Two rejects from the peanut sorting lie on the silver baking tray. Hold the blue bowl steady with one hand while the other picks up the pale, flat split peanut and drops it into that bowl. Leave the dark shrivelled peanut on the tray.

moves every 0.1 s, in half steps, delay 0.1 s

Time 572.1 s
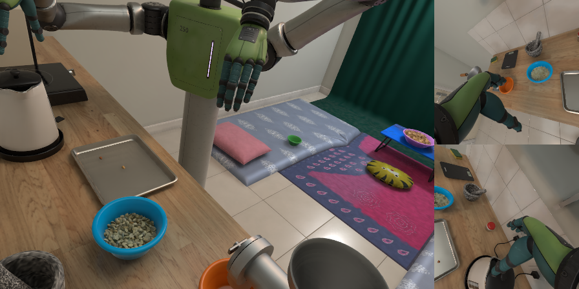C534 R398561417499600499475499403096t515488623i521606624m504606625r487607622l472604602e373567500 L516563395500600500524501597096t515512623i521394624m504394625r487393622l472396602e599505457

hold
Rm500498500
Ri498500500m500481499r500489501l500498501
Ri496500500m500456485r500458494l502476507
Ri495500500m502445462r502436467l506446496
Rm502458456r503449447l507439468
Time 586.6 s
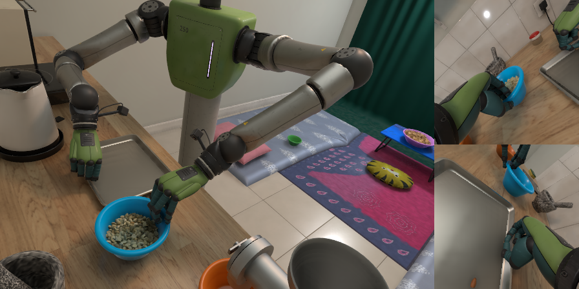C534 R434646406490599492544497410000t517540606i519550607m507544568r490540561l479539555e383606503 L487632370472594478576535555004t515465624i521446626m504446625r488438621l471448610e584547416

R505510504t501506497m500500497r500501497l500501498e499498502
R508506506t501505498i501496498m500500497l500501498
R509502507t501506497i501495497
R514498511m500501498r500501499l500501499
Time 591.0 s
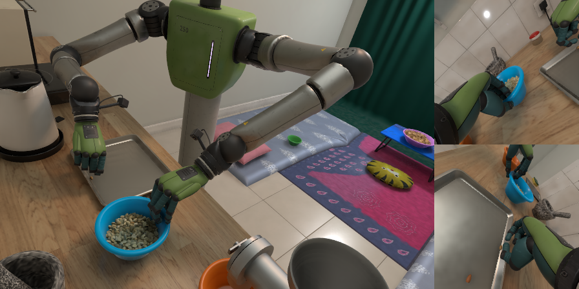C534 R435640406487599489554498416001t517535607i518559608m506542571r490541562l479539556e382602501 L487632370472594478576535555004t515465624i521446626m504446625r488438621l471448610e584547416

Rt500498499m500501502r500500502
Rr500500502
Rr500500502l500500501
R502502501t500503500i500497500r500500502l500501501
R501510506504508495500t500505500i500494500
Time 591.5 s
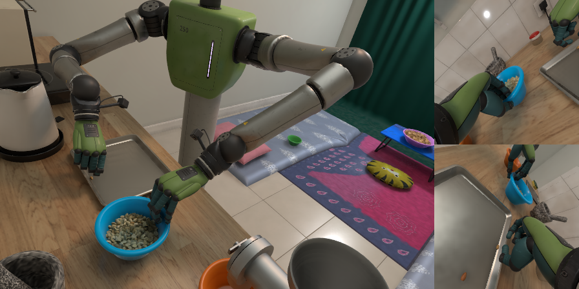C534 R435639406484598486555497417007t517531607i518563608m506544574r490541565l479538559e381601501 L487632370472594478576535555004t515465624i521446626m504446625r488438621l471448610e584547416

R497518510505516491500
R497530513506518489500i501494500
R499538514505516491500i501494500
R500532510502510494500t500501499i501494499
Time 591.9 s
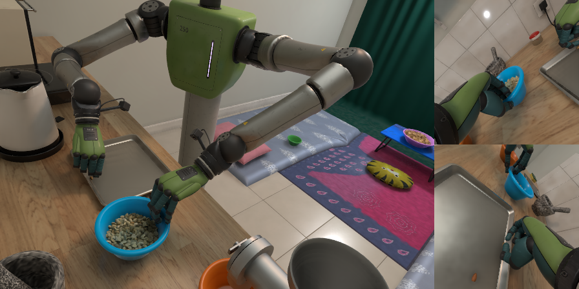C534 R435644408489599491546497411000t517536607i519556609m506544574r490541566l479539559e381604503 L487632370472594478576535555004t515465624i521446626m504446625r488438621l471448610e584547416

R499520504t500502500
R495510496t500503500
R492504494t500503500
R489504491t500504500
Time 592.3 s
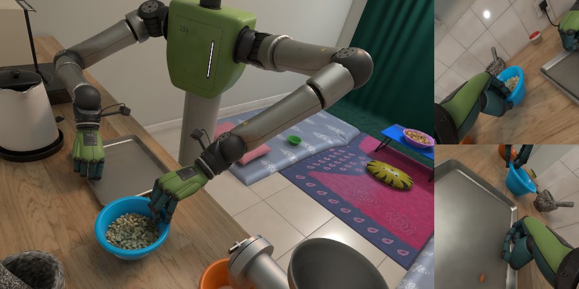C534 R434648409491599492544497410000t518538606i519551607m506544574r490541566l479539559e382607505 L487632370472594478576535555004t515465624i521445626m504446625r488438621l471448610e584547416

R489502491t500504500
R492498494t500500499
R494494495t500502498i500497499m500500498r500500499l500500499
R495492496t501504497i501495497m500500497r500500497l501500497
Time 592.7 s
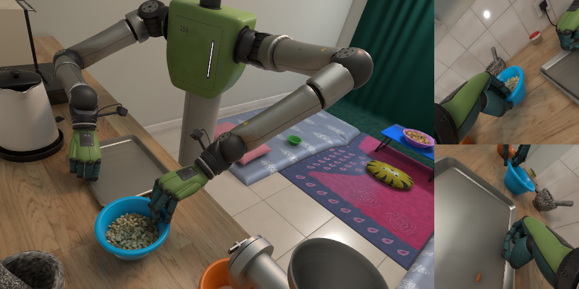C534 R432647407491599492544497410000t517540607i519552608m506544574r490541566l479539559e382606505 L487632370472594478576535555004t515465624i521446626m504446625r488438621l471448610e584547416

R497492498m500500497
R498498499t501505498i501495498m500500497r500500497
R502506501t501505497i501495497m500500497r500500497l501500498
R503510502t501506497m500500497l500500498
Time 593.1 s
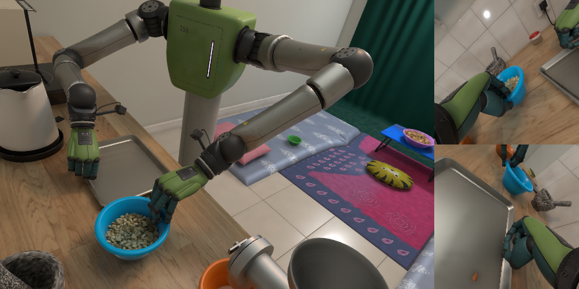C534 R432646407490599492544497410000t518540606i520550607m506544570r490540562l479539557e382605504 L487632370472594478576535555004t515465624i521446626m504446625r488438621l471448610e584547416

R503510502i501495497m500500497r500500497l500500498
R505508504m500500497r500500497l500500498
R506506505t501504499i500497499m500500497l500501498
R509502507t500504498m500501498r500501499
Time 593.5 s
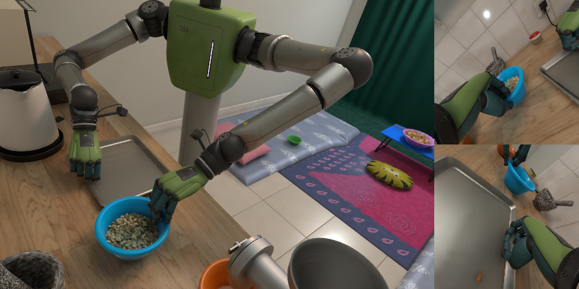C534 R433648408491599492544497410000t518540606i521550607m506544567r490540559l479539554e382606505 L487632370472594478576535555004t515465624i521446626m504446625r488438621l471448610e584547416

R513498510i499496498l500501499
R509488507t501505497m500501499r499501499l500501499
R503474502t501506497m500500499
R498466493502490501500t501502498i500499498m500499502r500500501l500500501
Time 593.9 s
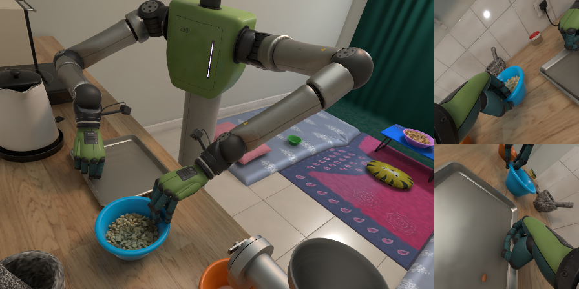C534 R435646409490599492544497410000t517540606i519550607m506545565r490541558l478541552e382606505 L487632370472594478576535555004t515465624i521446626m504446625r488438621l471448610e584547416

R497468485502482501500t500495501i499507500m500498504r500500504l501499504
R496476486497482508500t500491502i498512501m500499508r500499504l501497505
R495484491492484514500t500491502r500499507l500499505
R495492496493490512500m500500505l500500504
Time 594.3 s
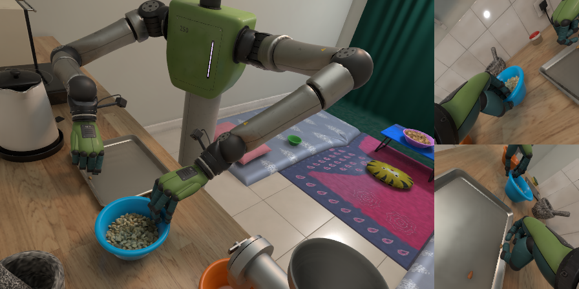C534 R434640407487599489554498416002t517534607i518559608m506543570r490541562l479539556e381603503 L487632370472594478576535555004t515465624i521446626m504446625r488438621l471448610e584547416

Rt500498499r500500502l500500502
R500500500m500500502r500500501
hold
Rt500503500i500497500
R499506502502504497500t500505500i501494500
R501514506505510491500
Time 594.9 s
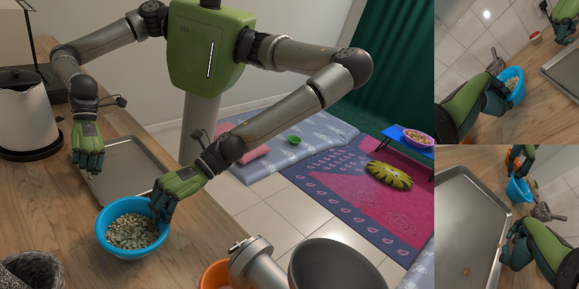C534 R433639406484598487556498417007t517531607i518562608m506543574r490540566l479539559e381602502 L487632370472594478576535555004t515465624i521446626m504446625r488438621l471448610e584547416

R500524510508514486500i501494500
R500530513510516485500t500502500i500494500
R501532508508514486500i500494499
R499528504507510491500t500502500
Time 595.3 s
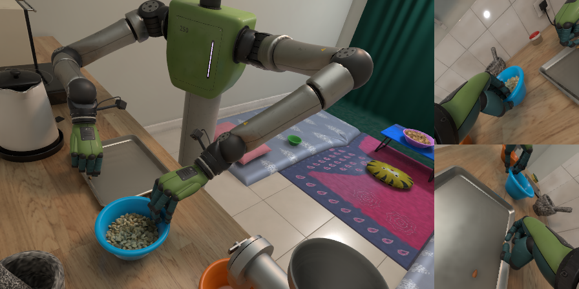C534 R434644409492599493548498412000t517536607i519555609m506543574r490540566l479539559e381604504 L487632370472594478576535555004t515465624i521446626m504446625r488438621l471448610e584547416

R499520502504506495500t500503500i500498499
R500512500t500504500
Rt500505499
Rt500505500
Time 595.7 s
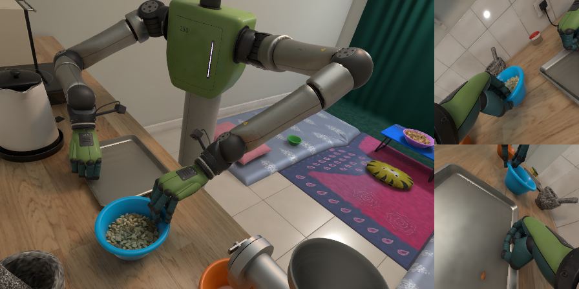C534 R434648409496600496543498410000t517539607i519551607m506543574r490540566l479539559e382607505 L487632370472594478576535555004t515465624i521445626m504446625r488438621l471448610e584547416

Rt501502498i501498499m500500499
Rt501504497i501495498m500500497r500501498l500501498
Rt501505496i501493497r500500497l501500497
R500502497504504495500m500500497l501501497e499494494
R499500494506506492500m500500497r500500497l501501497
R495500493507504495500t501506497m500500497r500500497
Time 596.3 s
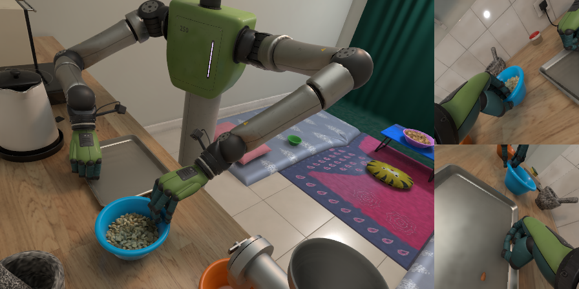C534 R434648409498600497542499409000t517540606i519550607m507543571r490540563l479539557e382606505 L487632370472594478576535555004t515465624i521445626m504446625r488438621l471448610e584547416

R495500493i501495497m500500497r500500497l500500498
R494500495t501507497m500500497r500500497l500500498
R495500496m500500497l500500498 Li500508497l501501499
Rt501505498i501497498m500500497r500501497l500501498
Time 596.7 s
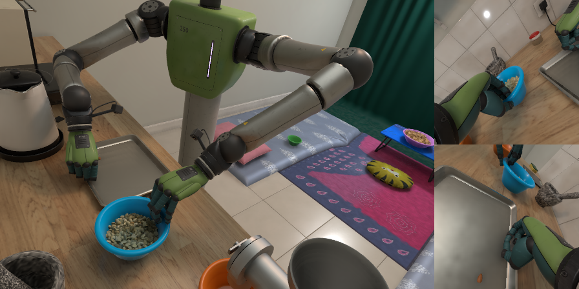C534 R433648408500600500541500409000t517540606i519550607m507543568r490540560l479540554e382606504 L487632370472594478576535555004t515465624i521446626m504446625r488438621l471448610e584547416

R497500498t501503499i501498499m500501498
Rt501506497i501496497r500501499 L500502500
Rt501505498i500496498m500501499r499501499l500501499
Rt501503499i500498499r499502500l500501500
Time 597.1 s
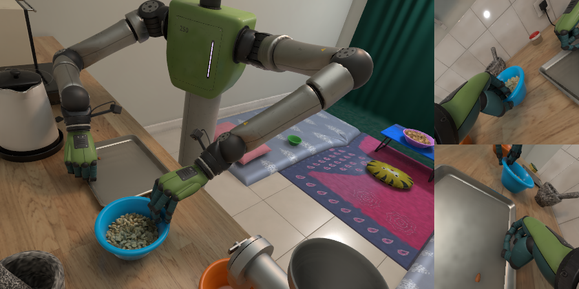C534 R432648408500600500541500409000t517540606i520550607m507544565r490541557l478541552e382605504 L487632370472594479576535555004t515465624i521446626m504446625r488438621l472448609e584547416

Ri500497499m500500501r500501501l500500501
Ri501498499
R501502498499500502500m500500502l501499502
R500502497494498508500t500504498i500497498r500500501
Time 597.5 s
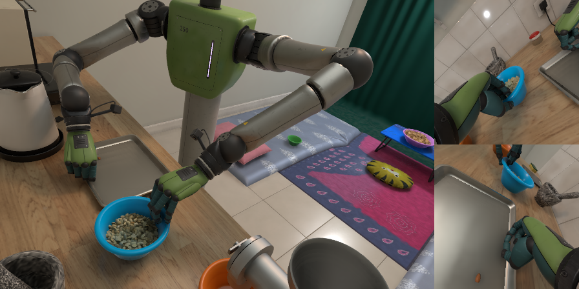C534 R432648407500600500541500409000t517540607i519550608m507544565r490542558l478541552e382605504 L487632370472594479576535555004t515465624i522446626m504446625r488438621l472448609e584547416

R500498497490496513500t500503498
R497494498490498513500i500498499
R495488496491500508500t501504498i501497498
R495488496t501505498r500500499l500500499
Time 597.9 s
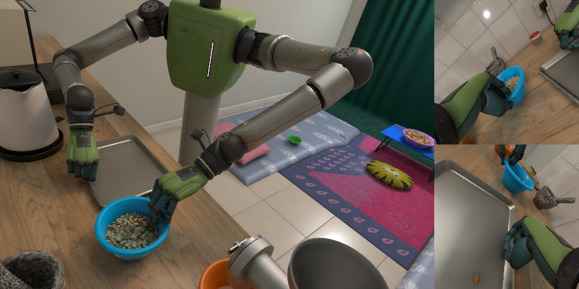C534 R432647407493600494542498409000t517540606i519550607m507544566r490542559l479541554e382605504 L487632370472594479576535555004t515465624i522446626m504446625r488438621l472448609e584547416

R497492498499500502500t501505497i501496497m500500499
R500502500t501506497i500495497m500500498r500501498l500501498
R502508501m500500497r499501498
R502512501t501505497r499501498l500501498
